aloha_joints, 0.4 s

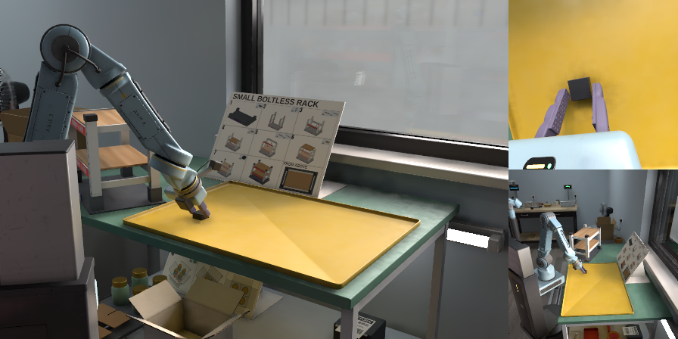R joints 64 9 -21 138 -91 -28 -106, 177 -384 26, 40 -41 -82, -71 -70 0, 37. Torso joints 413. Base. Camera -1157 -288 492, 95 -16 -26, -17 -99 0
[1.109, 0.162, -0.363, 2.416, -1.584, -0.483, -1.849, 0.51, 0.413, 0.000, 0.000, 0.000]

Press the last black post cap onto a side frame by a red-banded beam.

[1.111, 0.185, -0.356, 2.415, -1.524, -0.484, -1.905, 0.51, 0.413, 0.000, 0.000, 0.000]
